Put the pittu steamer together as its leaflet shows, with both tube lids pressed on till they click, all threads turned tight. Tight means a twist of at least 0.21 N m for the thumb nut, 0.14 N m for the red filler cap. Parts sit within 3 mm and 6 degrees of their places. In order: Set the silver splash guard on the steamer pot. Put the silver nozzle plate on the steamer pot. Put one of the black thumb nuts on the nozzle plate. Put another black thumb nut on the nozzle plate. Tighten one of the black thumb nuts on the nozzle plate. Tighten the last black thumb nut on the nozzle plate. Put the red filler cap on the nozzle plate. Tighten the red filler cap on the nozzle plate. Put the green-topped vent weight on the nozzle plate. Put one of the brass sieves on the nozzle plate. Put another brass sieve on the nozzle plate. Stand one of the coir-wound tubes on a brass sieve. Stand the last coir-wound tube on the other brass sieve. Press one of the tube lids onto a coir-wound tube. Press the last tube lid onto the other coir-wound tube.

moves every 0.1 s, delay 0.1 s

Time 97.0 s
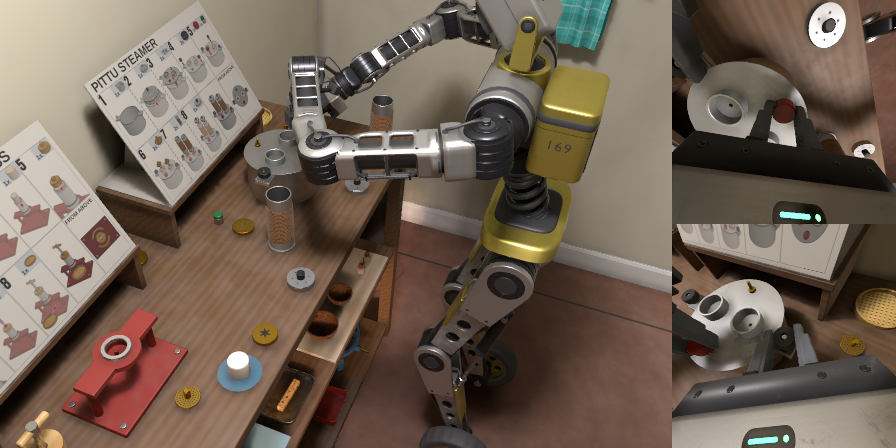C542 R475732599422557475470499595028e575689655 L482733569500600500534500406029e494682498

L501500500500553500500
L501500500500553500500
L501500500500551500500
L501500500500540500500
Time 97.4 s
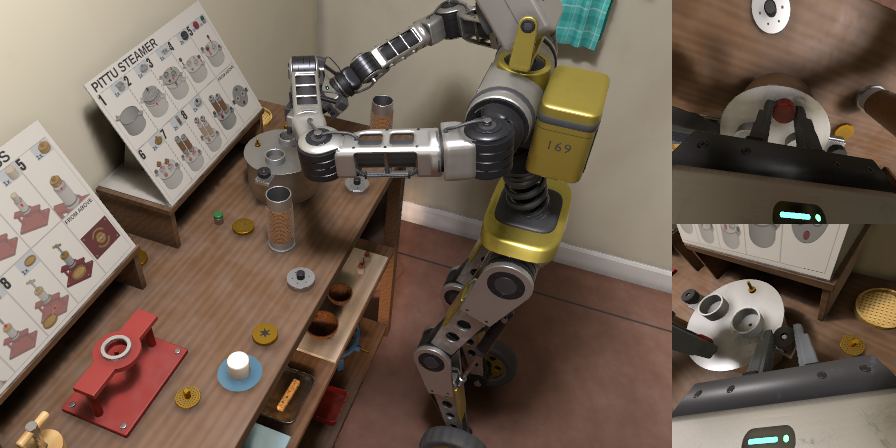C542 R475732599422557475470499595028e575689655 L482733569500600500459500409029e494681498

L501500499500525500510
L501500499500501500508
L501500499500478500500
L500499500500460500500
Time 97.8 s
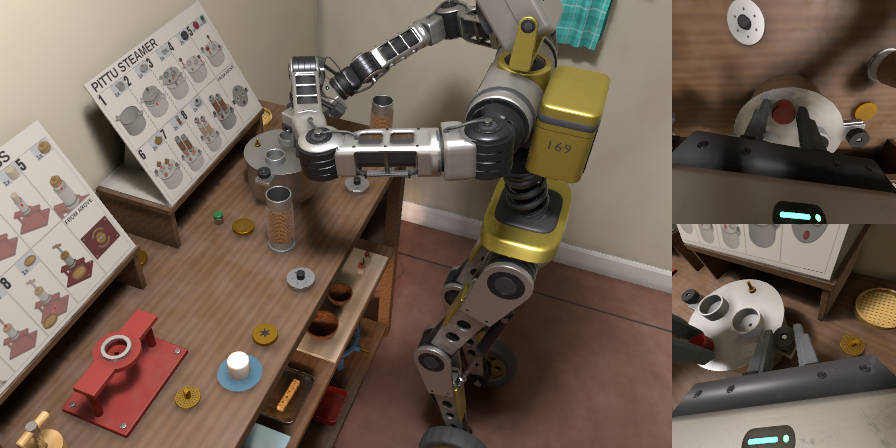C542 R475732599422557475470499595028e575689655 L483733569500600500440500420037e494680498

L499500501500449500500
L499500501500445500500
L500500500500445500500
L501500500500445500500
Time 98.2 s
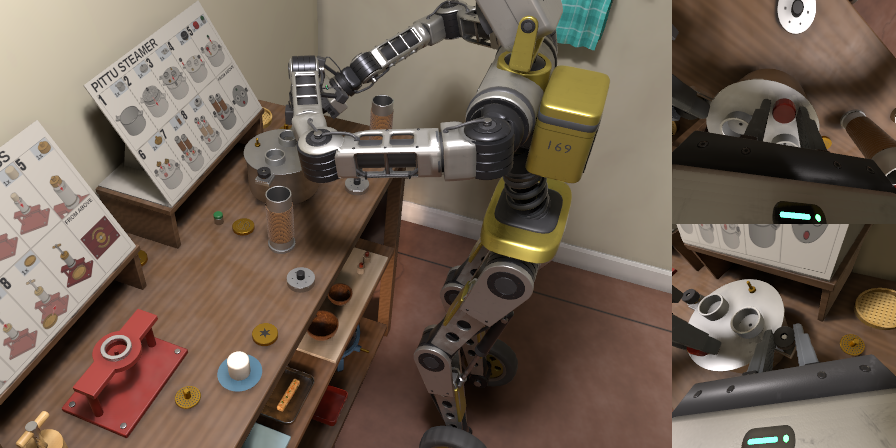C542 R475732599422557475470499595028e575689655 L482732569500600500510500400037e494681498

L500500500500445500500
L500500500500445500500
L500500500500445500500
L500500500500446500500
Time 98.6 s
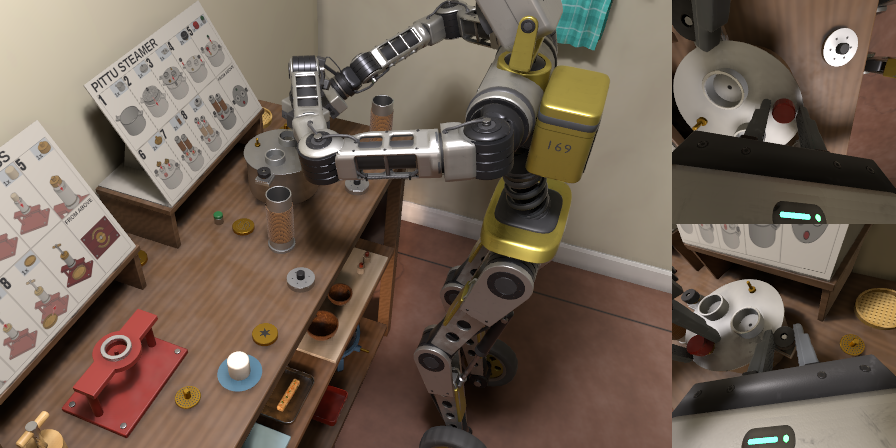C542 R475732599422557475470499595028e575689655 L483733569500600500579500439037e494682498

L500500500500445500500
L500500500500445500500
L500500500500445500500
L500500500501445500500
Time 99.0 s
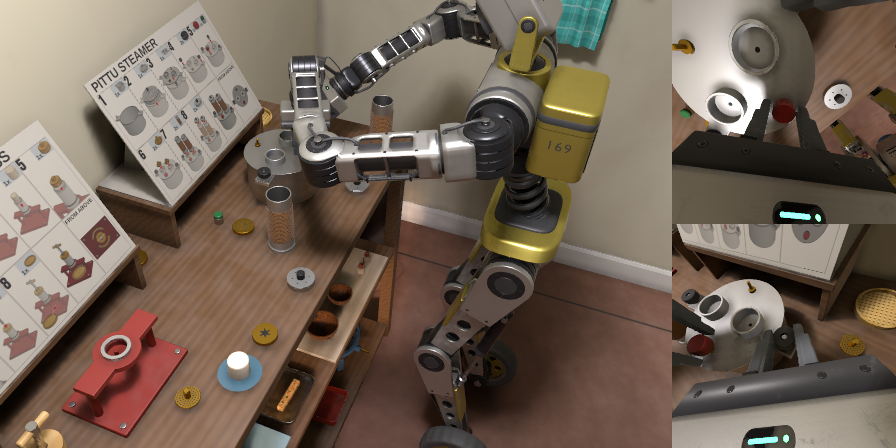C542 R475732599422557475470499595028e575689655 L483732569500600500599500515037e494684498

L500500500500445500500
L500500500500445500500e502508502
L500500500500445500500
L500501500500445500500
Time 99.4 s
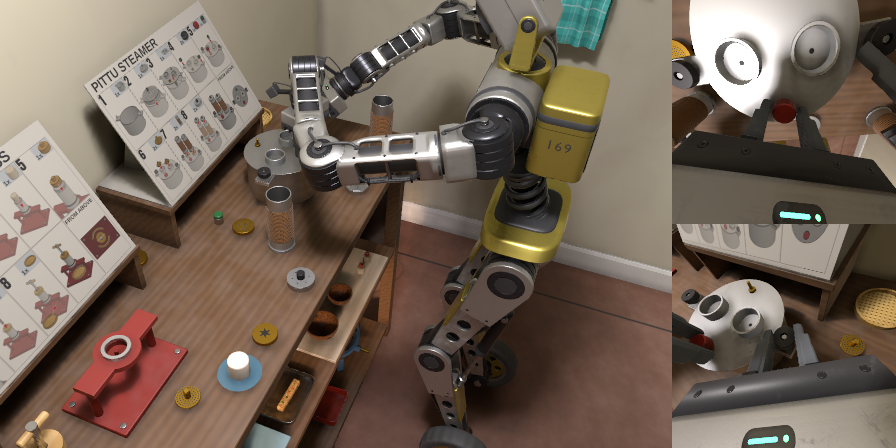C542 R475732599422557475470499595028e575689655 L483732569500600500557500582037e495686498

L500501500500445500500
L500500500500445500500
L500500500500446500500
L500500500500446500500
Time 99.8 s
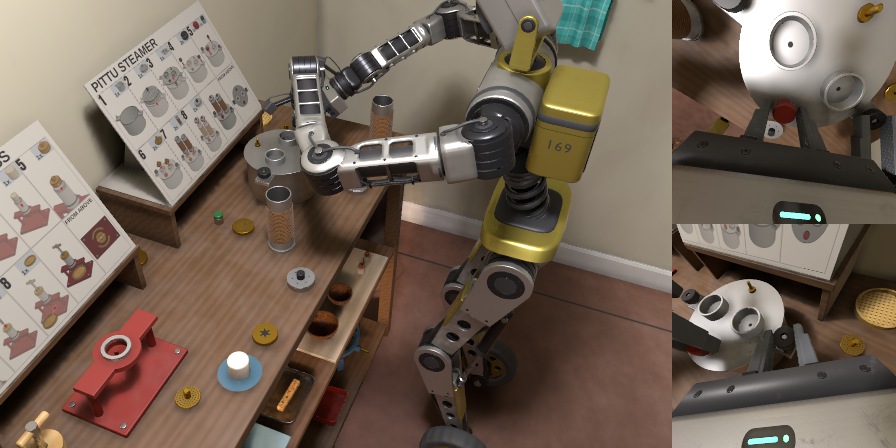C542 R475732599422557475470499595028e575688655 L483733569500600500480500598037e495689499

L500500500500447500500e500500500
L500500500500458500500
L500500500500471500500
L500500500500485499500
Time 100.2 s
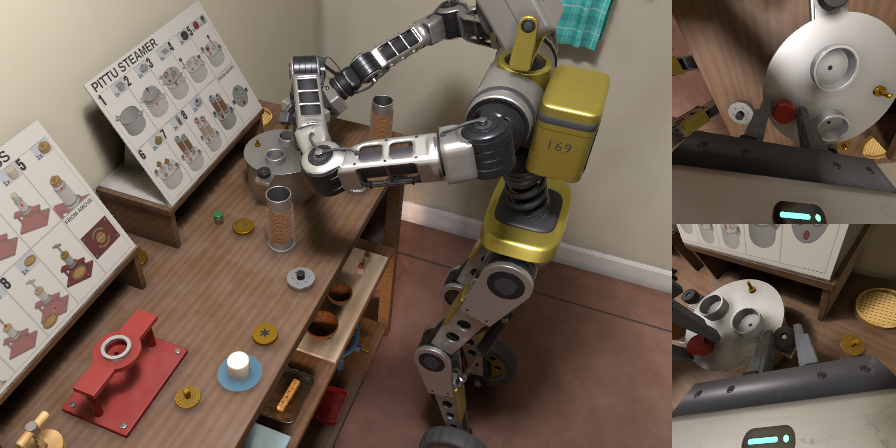C542 R475732599422557475470499595028e575689655 L483733569500600500423500564037e496690499

hold
hold
L500500500500500500484
hold
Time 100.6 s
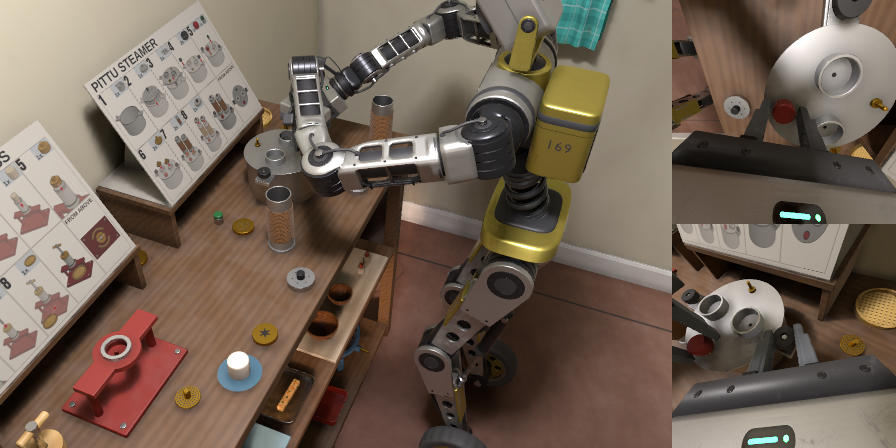C542 R475732599422557475470499595028e575689655 L483733569500600500418500557037e496691499

hold
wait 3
L500500500500514500500
L500500500500529500500
L500500500500542500500
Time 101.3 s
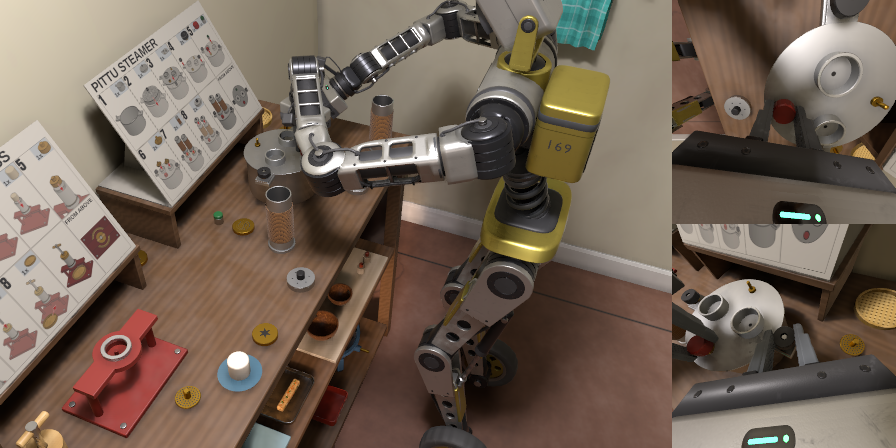C542 R475732599422557475470499595028e575689655 L483733569500600500422500563029e496690499

L500500500500550501500
L501500500500554501500
L501500500500555500500
L501500500500555500500
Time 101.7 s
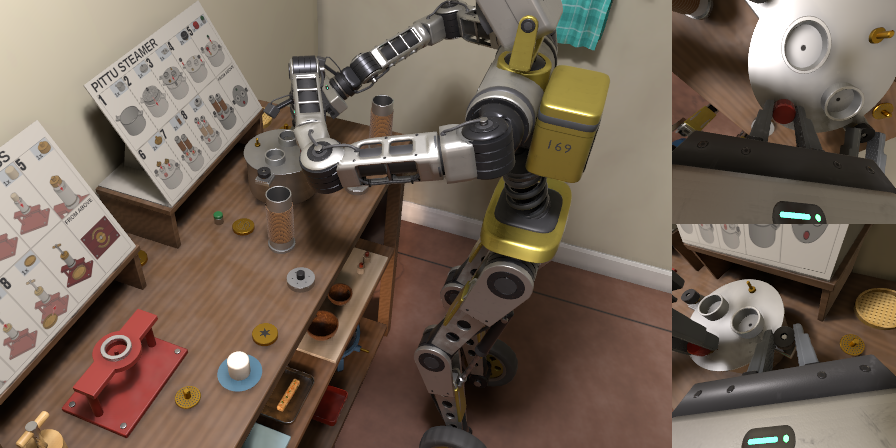C542 R475732599422557475470499595028e575689655 L482733569500600500480500598029e495688499

L501500500500555500500
L501500500500555500500
L501500499500555500500
L501500499500555500500
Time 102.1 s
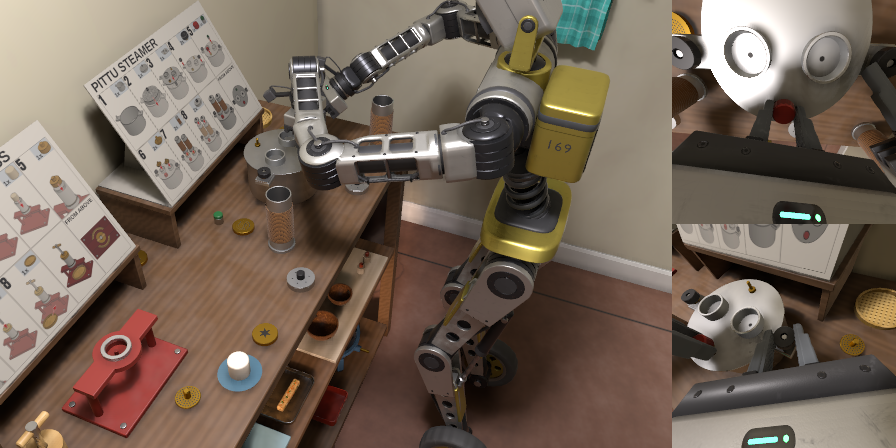C542 R475732599422557475470499595028e575689655 L483733569500600500557500582029e494685498

L501500499500555500500
L500500499500555500500
L500500499499555500500
L500500499499555500500
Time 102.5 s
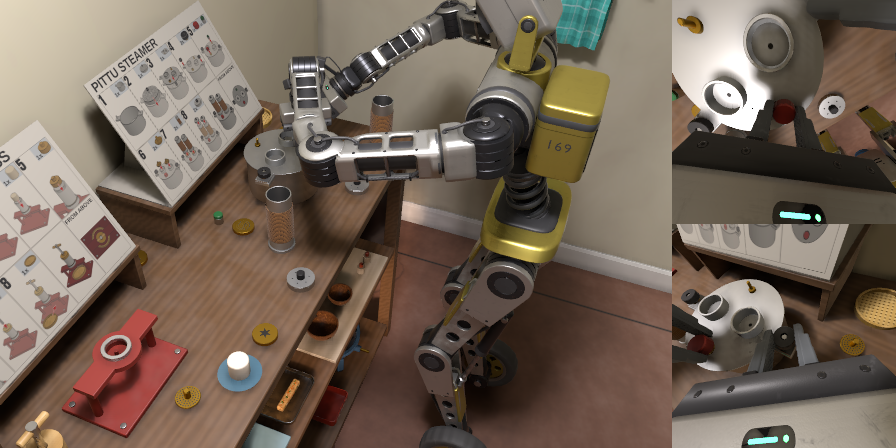C542 R475732599422557475470499595028e575689655 L483733569500600501599500515029e494683498

L500500499500555500500
L500500499500555501500
L500500499500555501500
L500500499500555500500
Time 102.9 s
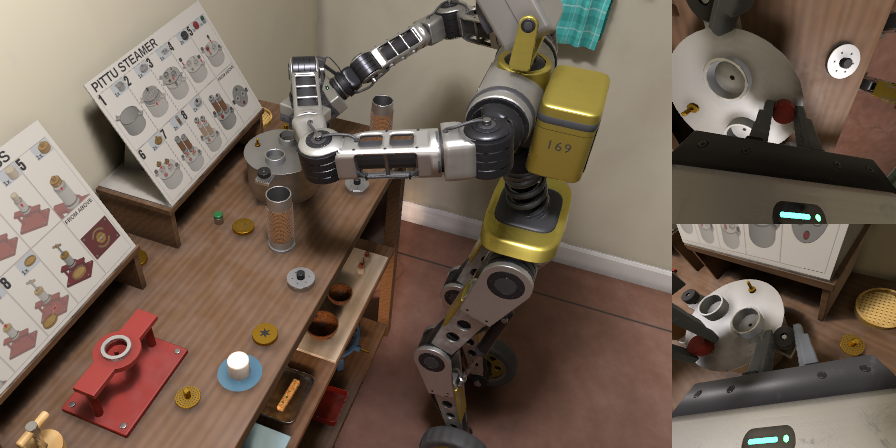C542 R475732599422557475470499595028e575689655 L483733569500600500579500438029e494682498

L500500499500555500500
L500500500500555501500
L500500500500555501500
L500500500500555500500
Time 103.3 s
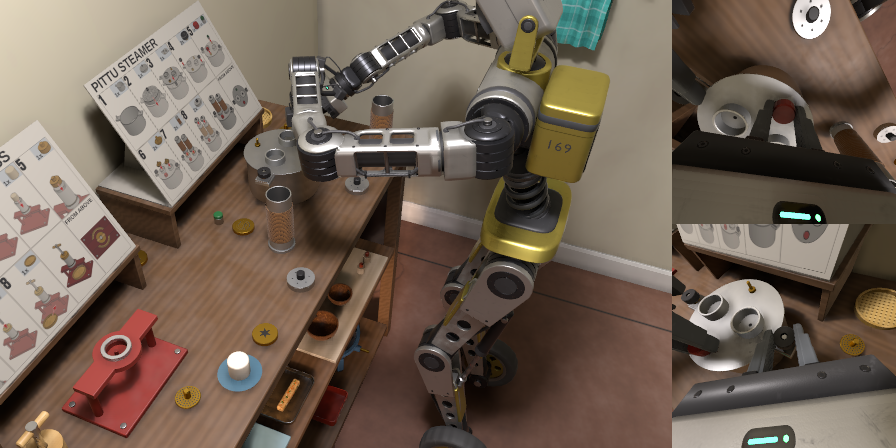C542 R475732599422557475470499595028e575689655 L483733569500600500510500400029e494680498

L500500500500553500500
L500500500500542500500
L500500500500526500510
L500500500500501500508
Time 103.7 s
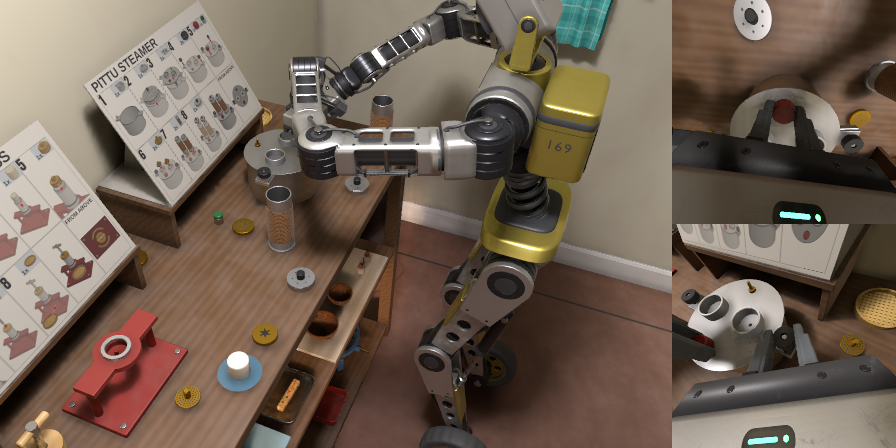C542 R475732599422557475470499595028e575689655 L483733569500600500440500420029e493679497

L500500500500478500500
L500500500500460500500
L500500500500450500500
L500500500500446500500
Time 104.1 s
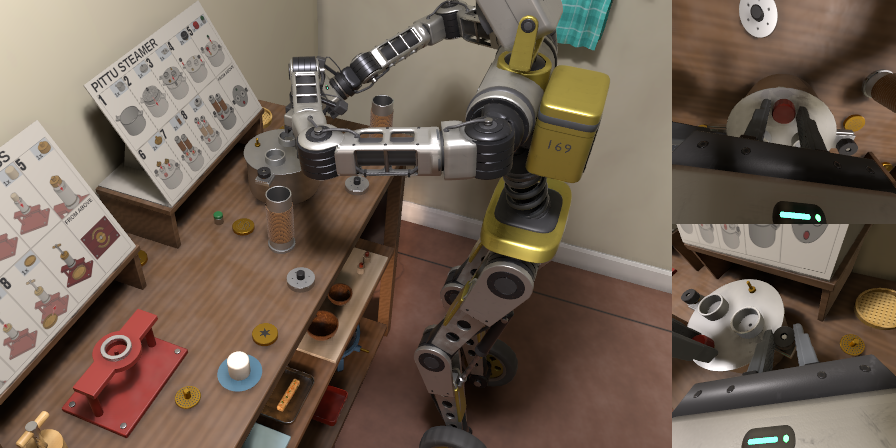C542 R475732599422557475470499595028e575689655 L483733569500600500461500408037e493679497

L500500500500445500500
L500500500500445500500
L500500500500445500500
L500500500500445500500
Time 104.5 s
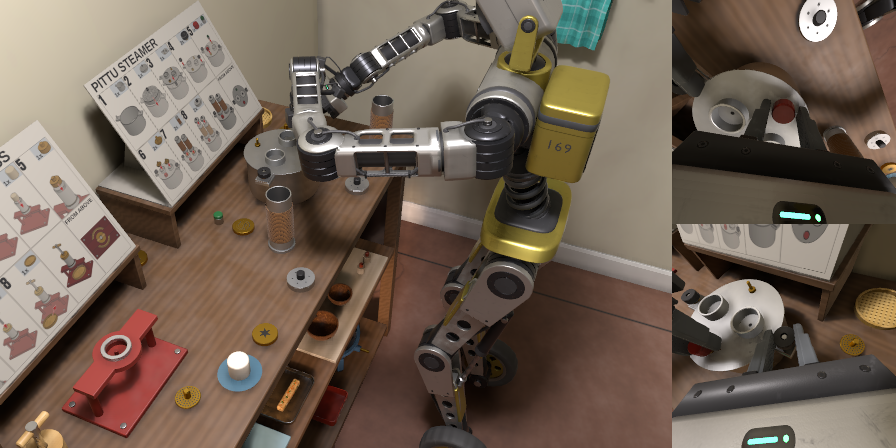C542 R475732599422557475470499595028e575689655 L483733569500600500539500408037e494680498

L500500500501445500500
L500500500501445500500
L500500500500445500500
L500500500500445500500
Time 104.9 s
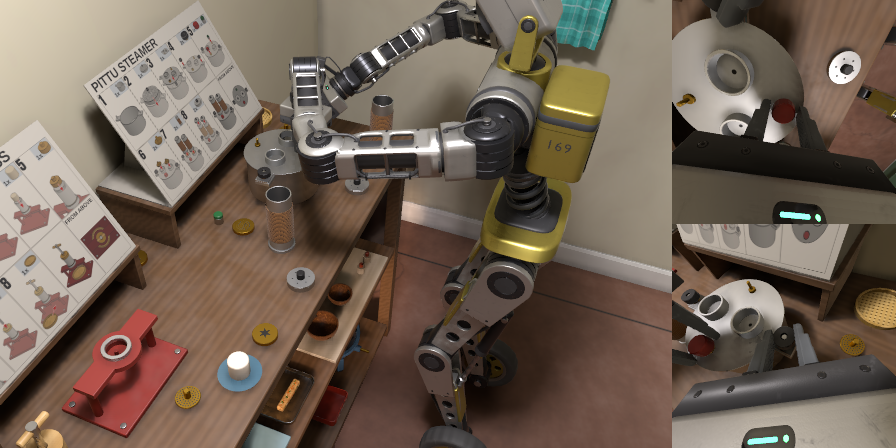C542 R475732599422557475470499595028e575689655 L483733569500600500594500465037e494682497

L500500500500445500500
L500500500500445499500
L500500500500445499500
L500500500500445500500
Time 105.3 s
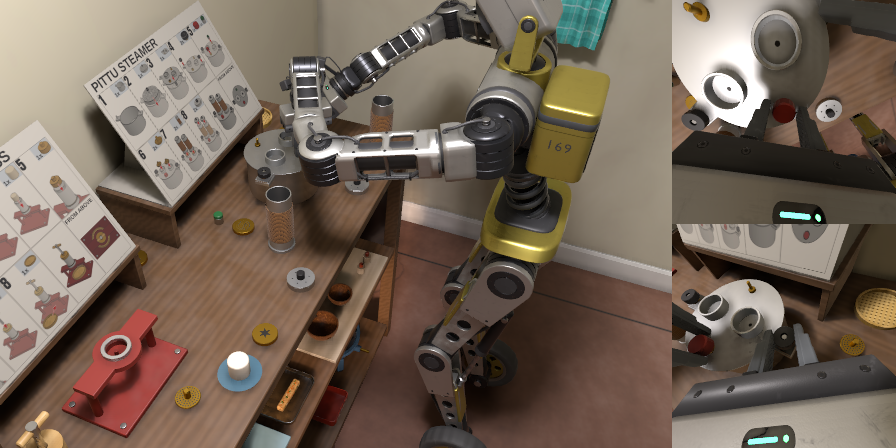C542 R475732599422557475470499595028e575689655 L483733569500600500590500544037e494683498

L500500500500445500500
L500500500500446500500
L500500500500446500500
L500500500500445500500
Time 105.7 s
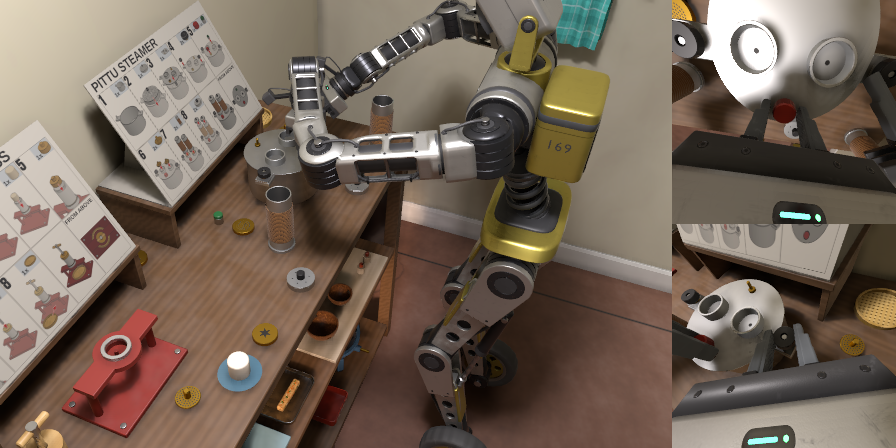C542 R475732599422557475470499595028e575689655 L483733569500600500530500595037e494685498

L500500500500445500500
L500500500500445500500
L500500501500447500500
L500500500500458500500e502508502
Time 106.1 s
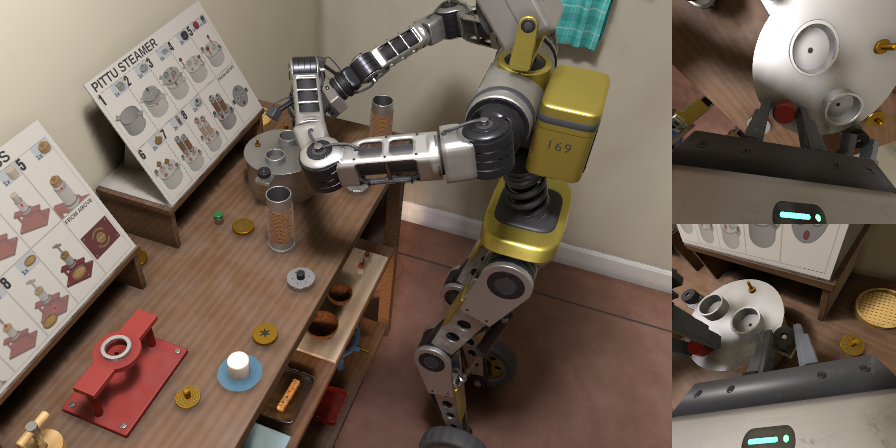C542 R475732599422557475470499595027e575689655 L483733569500600500452500588037e495687498

L500500500500471500500
L500500500500485500500
L500500500
hold
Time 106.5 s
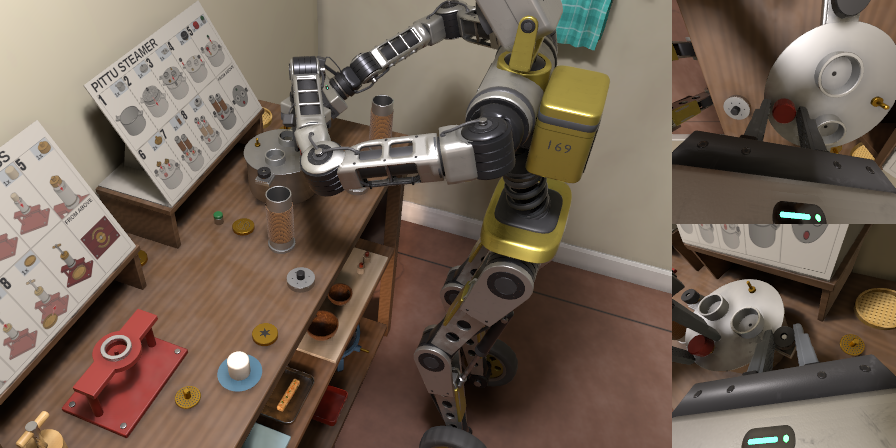C542 R475732599422557475470499595027e575689655 L483733569500600500418500557037e496690499

L500500500500501500484
hold
hold
hold
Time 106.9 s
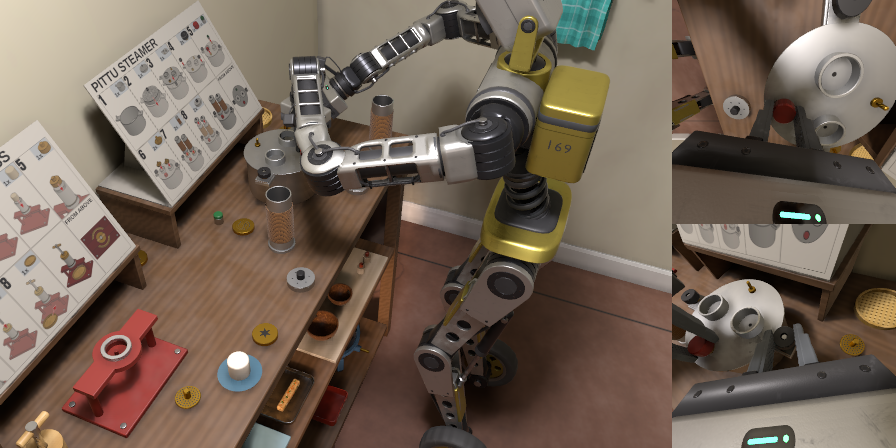C542 R475732599422557475470499595027e575689655 L483733569500600500418500557029e496690499

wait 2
L500500500500513500504
L500500500500528500500
L500500500500542500500
L500500500500550500500
